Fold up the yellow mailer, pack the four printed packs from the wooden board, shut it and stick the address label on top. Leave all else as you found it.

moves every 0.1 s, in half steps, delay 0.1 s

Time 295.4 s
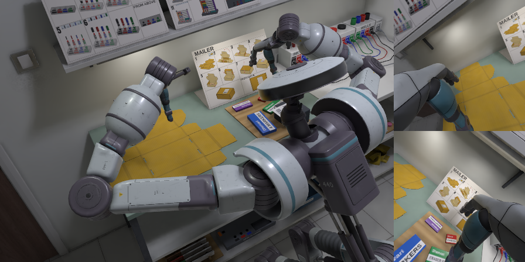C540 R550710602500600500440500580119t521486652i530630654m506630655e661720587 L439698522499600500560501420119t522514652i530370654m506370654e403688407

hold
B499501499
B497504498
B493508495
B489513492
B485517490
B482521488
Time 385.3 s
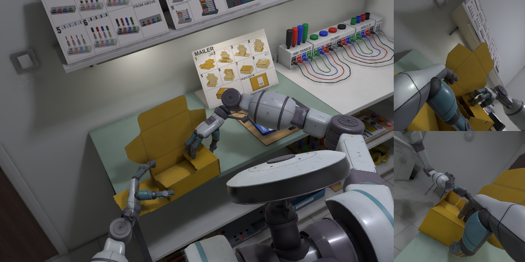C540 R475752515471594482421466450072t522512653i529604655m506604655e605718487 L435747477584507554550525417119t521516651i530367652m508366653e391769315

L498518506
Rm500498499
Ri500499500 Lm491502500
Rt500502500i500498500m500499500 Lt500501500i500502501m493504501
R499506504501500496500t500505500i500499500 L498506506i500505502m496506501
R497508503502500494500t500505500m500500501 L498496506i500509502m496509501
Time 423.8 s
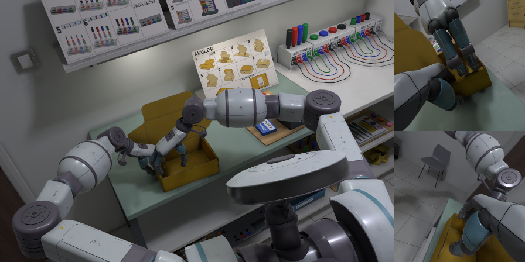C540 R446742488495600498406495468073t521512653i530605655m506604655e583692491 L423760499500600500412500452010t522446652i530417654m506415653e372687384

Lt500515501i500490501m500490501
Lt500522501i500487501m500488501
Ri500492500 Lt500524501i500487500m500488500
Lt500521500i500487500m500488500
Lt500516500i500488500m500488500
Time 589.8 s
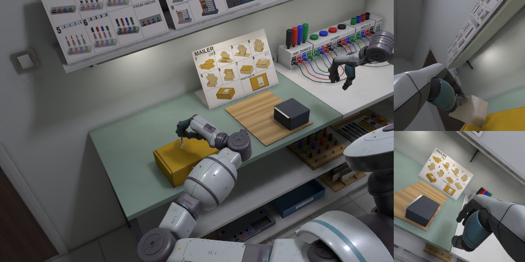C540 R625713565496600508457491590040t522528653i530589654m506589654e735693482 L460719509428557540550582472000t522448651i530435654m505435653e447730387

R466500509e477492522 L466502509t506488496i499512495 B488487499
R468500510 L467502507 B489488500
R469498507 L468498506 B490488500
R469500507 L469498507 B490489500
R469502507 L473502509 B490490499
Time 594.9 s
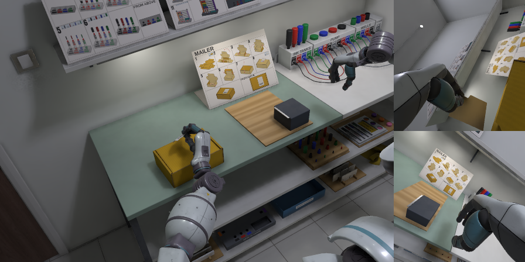C540 R625713564496600508457491590040t522528653i530589654m506589654e739692490 L463722510442517580462581456000t521449652i529435654m506436653e456718344

L501528503495500493500t506488496i500512495e500498504
L503530499493498487500e500498500
L507532495490498484500
L508530493486498479500
L506528492484498474500
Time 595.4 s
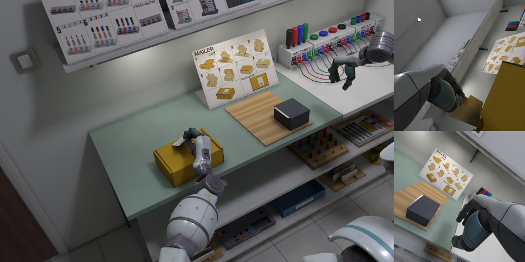C540 R625713565496600508457491590040t522528653i530589654m506589654e739691490 L464729510443525578469582452000t522448652i530435654m506436653e456719345

L503520495484496469500
L501514498484494467500
L500510500483494464500
L500508500484494462500
L498506499484494462500e495468509
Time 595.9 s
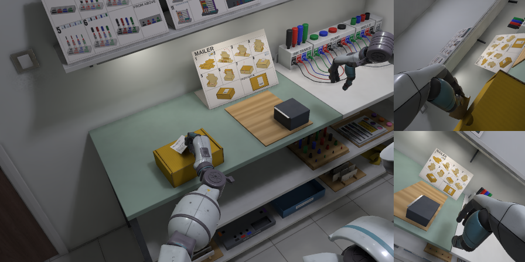C540 R625713564496600508457491590040t522528653i530589654m506589654e740691490 L465736509450549571493580440000t522448652i530435654m506436653e455716345

L497504501484494462500
L495502502484492462500
L494502503485492460500
L494502503485492460500
L494504503485494460500
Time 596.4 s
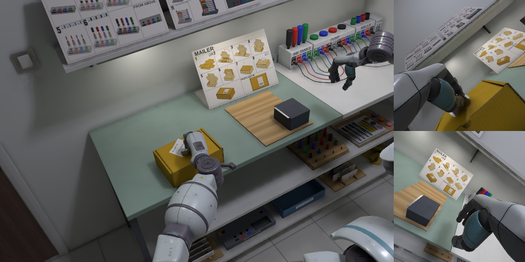C540 R625713564496600508457491590040t522528653i530589654m506589654e739692490 L465738509467572561522568430000t522448652i530435654m506436653e454709347

L492504503484494462500
L491504504481496463500
L491502504480498465500e498466512
L491500504482498466500t507490496e499468515
L491500504486500475500t506492498i499512495e500476513
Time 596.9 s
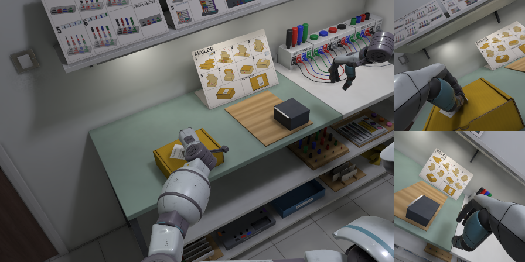C540 R625713564496600508457491590040t522528653i530589654m506589654e739692490 L464739509489586549542549424000t522447651i530435654m506437652e454703350

L495502504491500482500t506494498i499511495
L496502503496500491500t506493498i499512495
Lt506491497i500513495
L500502500t507490496i500514494
hold
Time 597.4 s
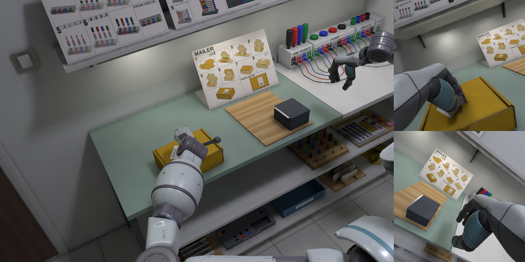C540 R625713564496600508457491590040t522528653i530589654m506589654e739691490 L463739510503591541550534420000t522448652i530434654m506438652e454699352

Li498513494
Lt504490497
hold
L502498501
hold
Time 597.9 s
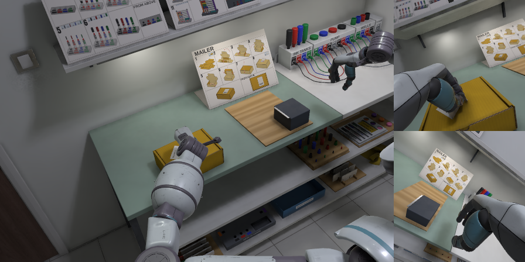C540 R625713565496600508457491590040t522528653i530589654m506589654e739691490 L463739510503591541550534420000t522448651i530435654m506438652e454699352

hold
L500498500500504500500
L500498500500510500500
L499498502500518500500
L497498501500522500500
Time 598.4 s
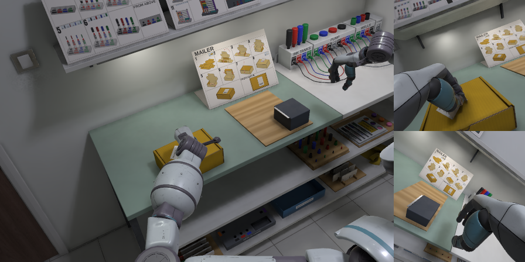C540 R625713564496600508457491590040t522528653i530589654m506589654e739691490 L464739510505591541547534419000t522447652i530435654m506438652e454699352

L497498501501524498500
L498496499501524498500t504496498i499510496m500499500
L498496499501522498500t502498499i500507497m500498501
L498496499500516500500t502499500i500506498m500497502
Lm500498501
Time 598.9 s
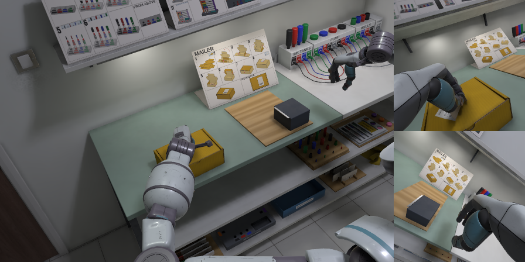C540 R625713564496600508457491590040t522528653i530589654m506589654e739691490 L464738510513591539530534411000t522449651i530435654m506437652e454698351

L500500500
hold
hold
hold
hold
hold
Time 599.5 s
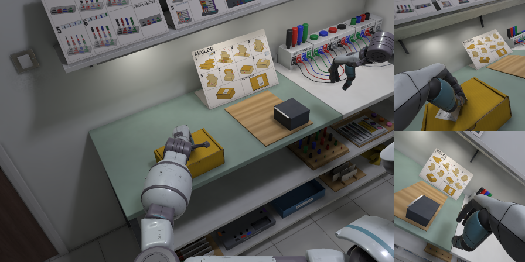C540 R625713565496600508457491590040t522528653i530589654m506589654e739691490 L464738510514591538527534410000t522449652i530434655m506435653e454697351

L498502499
hold
hold
hold
L498498499
L497496501
